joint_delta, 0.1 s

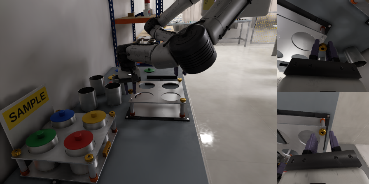R joints 55 19 -112 127 43 -87 -161, 208 -31 139, 1 0 -100, -99 -12 -1, 36. L joints 47 36 -74 96 55 -83 154, 478 171 138, 0 0 -100, 99 11 0, 23. Torso joints 538. Base. Camera 421 908 471, 3 -91 -42, -100 0 -5

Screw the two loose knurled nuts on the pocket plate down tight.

R498501498494497505497500 L496499499494497505497492
